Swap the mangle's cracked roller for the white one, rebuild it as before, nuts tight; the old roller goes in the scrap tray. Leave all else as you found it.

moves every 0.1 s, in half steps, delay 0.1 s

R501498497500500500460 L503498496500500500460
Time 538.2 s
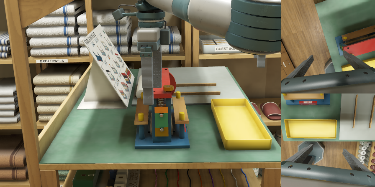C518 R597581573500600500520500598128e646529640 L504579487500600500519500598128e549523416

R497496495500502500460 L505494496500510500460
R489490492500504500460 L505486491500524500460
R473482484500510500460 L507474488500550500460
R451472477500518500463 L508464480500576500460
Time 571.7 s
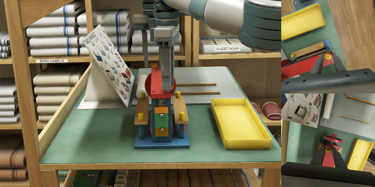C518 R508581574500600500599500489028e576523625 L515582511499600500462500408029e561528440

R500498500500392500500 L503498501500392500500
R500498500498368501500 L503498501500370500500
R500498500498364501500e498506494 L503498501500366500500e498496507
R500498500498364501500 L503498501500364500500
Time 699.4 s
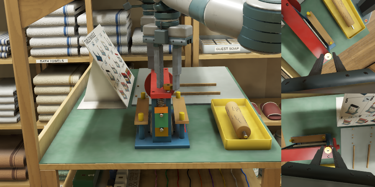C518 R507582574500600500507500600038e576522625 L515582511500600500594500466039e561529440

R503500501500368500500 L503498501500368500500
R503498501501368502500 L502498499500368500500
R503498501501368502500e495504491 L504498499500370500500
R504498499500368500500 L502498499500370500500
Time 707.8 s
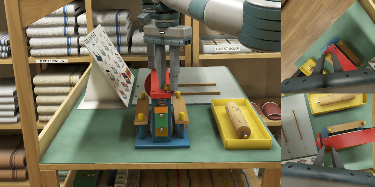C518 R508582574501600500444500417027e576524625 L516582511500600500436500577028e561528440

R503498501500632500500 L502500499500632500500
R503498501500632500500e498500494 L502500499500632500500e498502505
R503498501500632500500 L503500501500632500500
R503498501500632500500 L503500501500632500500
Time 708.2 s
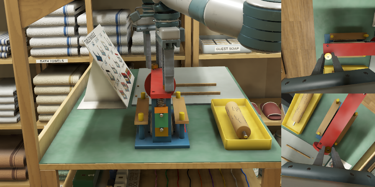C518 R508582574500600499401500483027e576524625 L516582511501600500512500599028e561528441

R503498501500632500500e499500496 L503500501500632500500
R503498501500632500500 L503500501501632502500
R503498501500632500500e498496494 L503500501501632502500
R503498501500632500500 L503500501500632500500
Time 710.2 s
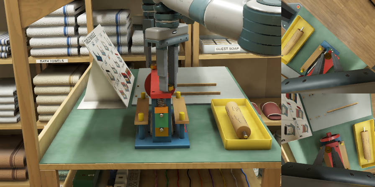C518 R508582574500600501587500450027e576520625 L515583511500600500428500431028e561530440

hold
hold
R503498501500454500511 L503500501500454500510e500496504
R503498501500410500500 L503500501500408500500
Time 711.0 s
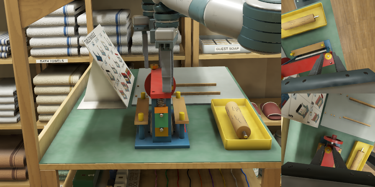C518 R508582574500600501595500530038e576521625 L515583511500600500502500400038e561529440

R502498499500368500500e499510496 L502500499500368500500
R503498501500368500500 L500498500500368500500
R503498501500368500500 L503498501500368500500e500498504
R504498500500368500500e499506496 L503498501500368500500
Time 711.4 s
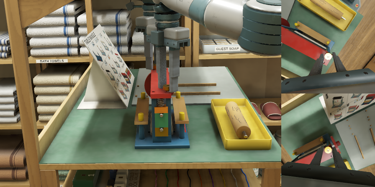C518 R508583574499600500544500590038e576523626 L515583511500600500574501433038e561529440

R504498499500368500500 L504498500500368500500
R502496499500368500500 L502496499500368500500
R502498499500370500500e497504491 L502498499499368498500
R503500501500370500500 L502498499499368498500
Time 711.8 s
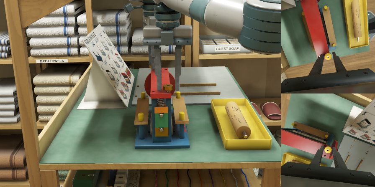C518 R508583574500600499465500594038e576523626 L515583511500600500600500508038e561529440

R503498501500368500500 L503498501500370500500
R503498501500368500500 L503498501500370500500e500496504
R504498499501368502500e495506491 L504498500500368500500
R504498499501368502500 L502498499500368500500
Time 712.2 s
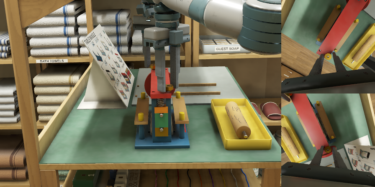C518 R508583574500600499408501539038e576524625 L515583511500600500563500578038e561528440

R504498499501368502500 L503496501500368500500
R503500501500368500500e497504491 L503500501500368500500
R503500501500368500500 L503498501500368500500
R503496501500368500500 L502498499500368500500
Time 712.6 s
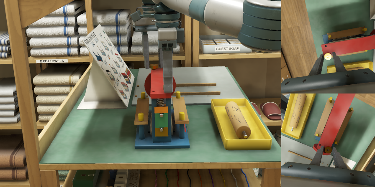C518 R508583574501600500409500459038e576524625 L515583511500600500487500599038e561528440

R503496501500368500500e497504491 L504496499500368500500
R502498499500370500500 L502498499500368500500
R502498499500370500500 L503498501500368500500
R502498499500368500500e497500491 L503498501500368500500e501500504
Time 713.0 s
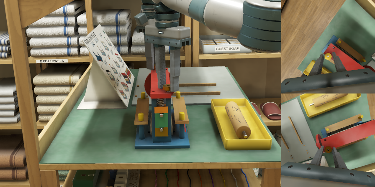C518 R508583574501600500466501406038e575525625 L515583511500600500419501558038e561528441

R503498501498368501500 L503498501500370500500
R503496501498384501462 L502498499501384502462
R504498500500458500500 L503498501501458502500
R502498499500544500500 L502498499500544500500e501498502
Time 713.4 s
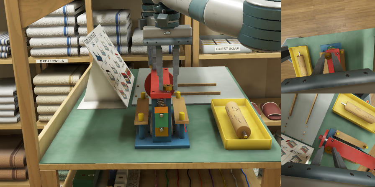C518 R508583574501600500531500405027e576525625 L515583511500600500400500497027e561528440

R503498501500606500500e498498494 L502498499500606500500
R503500501501628502500 L502498499500628500500
R503500501500632500500 L502498499500632500500
R503500501500632500500 L502498499500632500500
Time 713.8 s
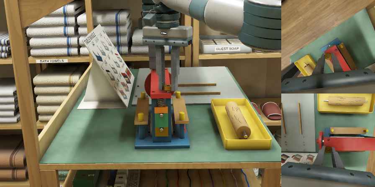C518 R508583574501600500463500407027e576525625 L515583511500600500421500562027e561528440

R503500501500632500500e495498491 L502498499500632500500
R503500501500632500500 L503498501500632500500
R503500501500632500500 L503498501500632500500e500502504
R503500501500632500500 L503498501500632500500
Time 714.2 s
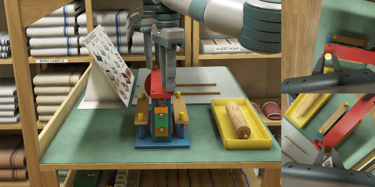C518 R508583574500600499407500463027e576524625 L516583511500600500491500600027e561529440

R503500501500632500500e495498491 L503498501500632500500
R503500501500632500500 L503498501500632500500
R503500501500632500500 L503498501500632500500
R503500501500632500500e497500493 L503498501500632500500e496502506
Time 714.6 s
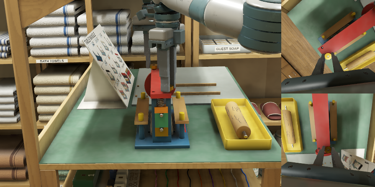C518 R508583574500600499410500543027e576524626 L516583511500600500566500575027e561529440

R503500501500632500500 L503498501500632500500
R503500501500632500500 L503498501500632500500
R503500501500632500500e497498491 L503498501500632500500
R503500501500632500500 L503498501500632500500
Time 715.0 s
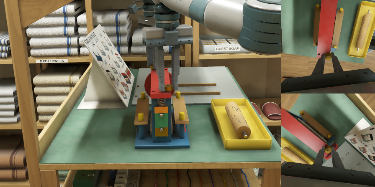C518 R508583574499600500469500595027e576523626 L515583511500600500600500503027e561529440

R503500501500632500500 L503498501500632500500e501500502
R503500501500632500500e497500491 L503498501500632500500
R503500501498632501500 L503498501500632500500
R503500501498632501500 L503498501500630500500
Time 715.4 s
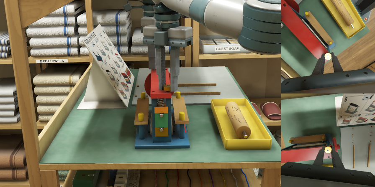C518 R508583574499600500548500588027e576522625 L515583511500600500571500430027e561529440

R503500501500632500500e500498494 L503498501500630500500
R503500501500632500500 L503498501500632500500
R503500501500630500500 L503498501500632500500
R503500501500630500500e497498493 L503498501500632500500e502502506
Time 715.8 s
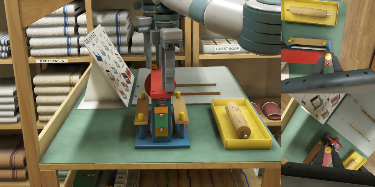C518 R508583574500600501597500526027e576522625 L515583511500600500498500400027e561530440

R503500501500632500500 L503498501500632500500
R503500501500624500500 L503498501500624500500
R503500501500588500500 L503498501500586500500
L503498501500544500500
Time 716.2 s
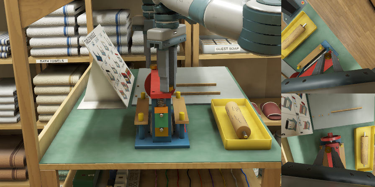C518 R508583574500600501589500455027e576521625 L515583511500600500432500427027e561530440

hold
hold
hold
R503500501500456500511e498500494 L503498501500456500511e501498504
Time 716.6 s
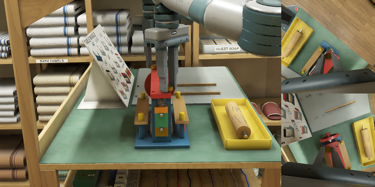C518 R508583574500600501586500450027e576521625 L515583511500600500427500431027e561530440

R503500501500412500500 L503498501500410500500
R503500501500378500500 L503498501500378500500
R502496499500370500500 L502498499500372500500e501498502
R502496499500370500500e498508494 L504498499500372500500
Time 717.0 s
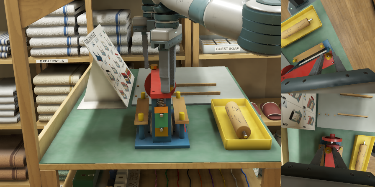C518 R508583574500600501600500509038e576522625 L515583511500600500481500402038e561530440

R502496499500370500500 L504498499500370500500
R502496499500370500500e498500494 L502496499500370500500
R504500500500370500500 L502498499500370500500
R503498501500370500500 L500498500500370500500
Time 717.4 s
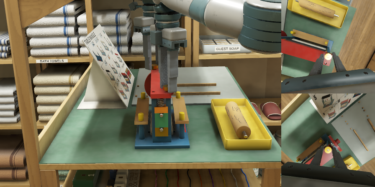C518 R508583574500600500562500578038e576522625 L515583511500600500557500418038e561528440

R502498499500370500500 L503498501500370500500
R502498499500372500500e497504493 L503498501500370500500
R504498499500372500500 L503498501500372500500
R504498500500370500500 L502498499500372500500
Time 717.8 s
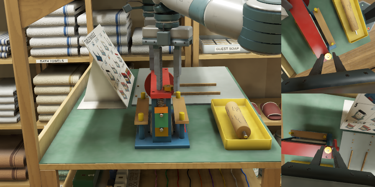C518 R508583574500600500488500599038e576523626 L515583511500600500599500484038e561529440

R504498500500370500500 L504498499500370500500e496498508
R503498501500370500500 L504500499499370498500
R502498499500370500500 L504500500499370498500
R502500499500370500500 L503500501500370500500e498498507
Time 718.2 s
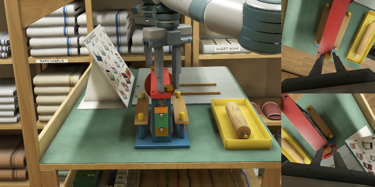C518 R508583574500600499420500560038e576524626 L516583511500600500580500560038e561529440

R502498499500370500500e499504492 L503498501500370500500
R503498501500372500500 L502496499500370500500
R503496501501372502500 L502496499500372500500
R504498500500370500500e497502491 L502496499500372500500
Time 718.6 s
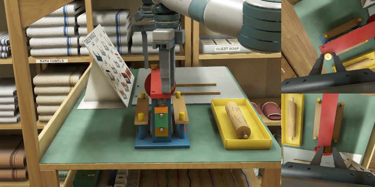C518 R508583574501600500401501485038e576524625 L515583511500600500513500599038e561528440

R503498501500370500500 L503498501500370500500
R502496499500370500500 L503498501500370500500
R502498499498370501500 L503498501500370500500e501498502
R503498501498370501500e499506496 L503498501500372500500
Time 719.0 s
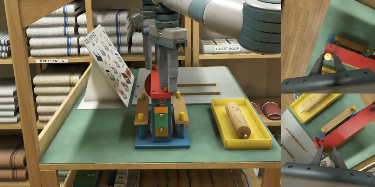C518 R508583574501600500443501418038e576525625 L515583511500600500438500578038e561529440

R503498501500370500500 L502498499500370500500
R503498501500370500500 L503498501500370500500
R504500499500386500462e497500491 L504500499500384500462
R502498499500458500500 L502498499500458500500
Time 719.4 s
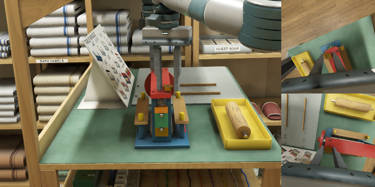C518 R508583574501600501517500401032e575525625 L515583511500600500401500512033e561528440

R502498499501542502500 L502498499500542500500
R503496501501602502500 L503498501501602502500e498504505
R503496501500624500500 L503498501501624502500
R503496501500626500500 L503498501500628500500
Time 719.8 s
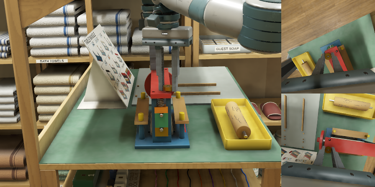C518 R508583574501600500476500403027e576525625 L515583511500600500414500550027e561528440

R503496501500626500500 L502498499500626500500
R503496501500626500500e498496494 L502498499500626500500e500500506
R503496501500628500500 L502498499500626500500
R503498501500628500500 L502498499500626500500
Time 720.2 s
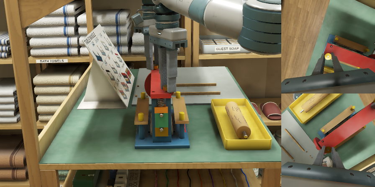C518 R508583574501600499415500448027e576524625 L516583511500600500474500597027e561529440

R503498501500626500500 L503498501500626500500
R503498501500626500500e498498494 L503498501500626500500e498500505
R503498501500626500500 L503498501500626500500
R503498501500626500500 L503498501500628500500
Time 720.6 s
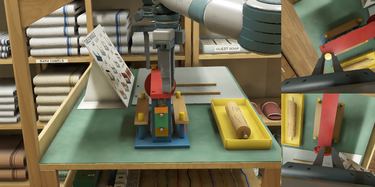C518 R508583574500600499403500523027e576524626 L516583511500600500549500587027e561529440

R503498501500626500500 L503498501500628500500
R503498501500626500500e497496493 L503498501500626500500
R503498501500628500500 L503498501500626500500e501500502
R503498501500628500500 L503498501500626500500
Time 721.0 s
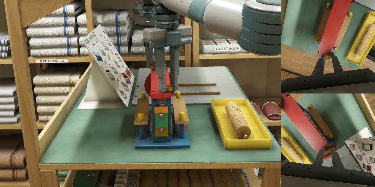C518 R508583574499600499447500585027e576523626 L515583511500600500596500527027e561529440

R503498501500626500500 L503498501500626500500
R503498501500626500500 L503498501500626500500
R503498501500626500500e497496491 L503498501500628500500e497502503
R503498501500628500500 L503498501500628500500
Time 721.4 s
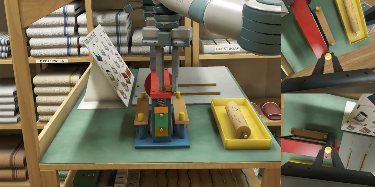C518 R508583574499600500520500598027e576523626 L515583511500600499588500452027e561530440

R503498501500622500500 L503498501500622500500
R503498501500588500500 L503498501500586500500
R503498501500548500500
hold
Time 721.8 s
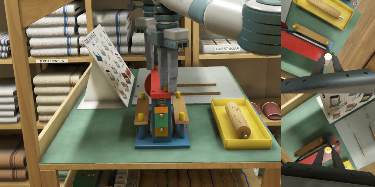C518 R508583574499600501569500572029e576523625 L515583511500600500550500413029e561530440

L503498501500506500500
hold
hold
R503498501500528500500
R503498501500556500500e500496494
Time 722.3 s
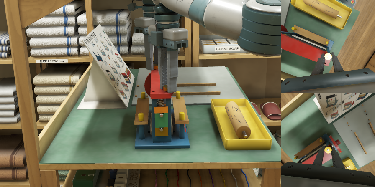C518 R508583574499600501571500570029e576523625 L515583511500600500549500413029e561530441

R503498501500578500500
R503498501500578500500
R503498501500554500500
hold
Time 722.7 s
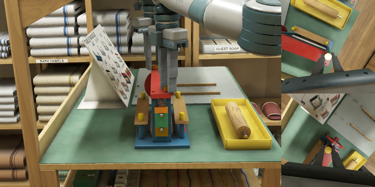C518 R508583574500600501594500534028e576522625 L515583511500600500549500413029e561530441

hold
hold
hold
R502498499498504501522 L503498501500502500522
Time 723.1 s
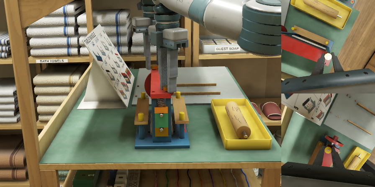C518 R508583574500600501596500529028e576522625 L515583511500600499549500413029e561530441

hold
hold
hold
R504490500 L502492499
R504478500 L502484499
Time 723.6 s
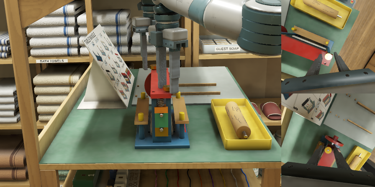C518 R508583574500600500596500527050e576522626 L515583511500600500548500412051e561530441

R506458500 L502466499
R511436502 L506446500
R534430505 L518434496e504462499
R566438512e524464542 L538434488e509450479
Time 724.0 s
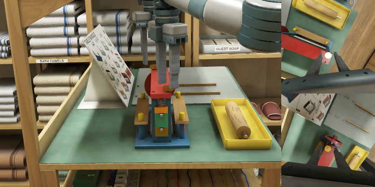C518 R509576574500600500596500527050e577517626 L516577511500600500548500412051e561525441

R599456521 L564446478e520450456
R622468525 L589458469e526462439
R631476526 L600470465e528476436
R631480524 L602476464
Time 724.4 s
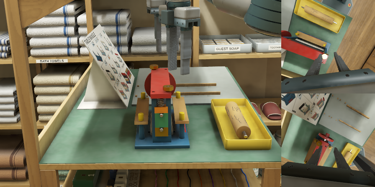C518 R526568578499600500596501527050e585513641 L527568507499600500548500412051e565517431

R612482520501500497500 L586482468
R585488515 L564486476
R553492510 L539490485
hold
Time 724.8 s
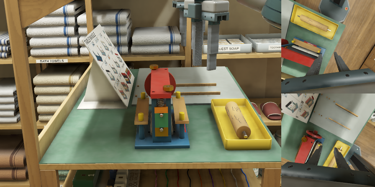C518 R544565581498600501596501527050e592512651 L541565502499600500548500412051e569516424

hold
R504498499
R504498499
hold
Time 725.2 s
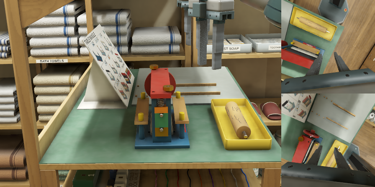C518 R545565582500600501596500527050e592512651 L542565501500600500548500412051e569516423

hold
hold
hold
hold
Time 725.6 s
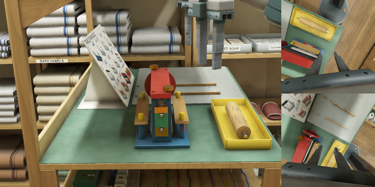C518 R546565581500600501596500527050e592512651 L542565501500600500548500412051e569516423

hold
hold
hold
hold
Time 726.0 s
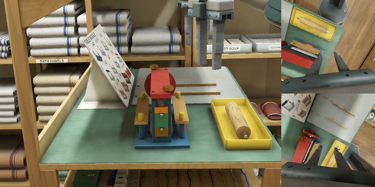C518 R546565581500600501596500527050e592512651 L542565501500600500548500412051e569516423

done
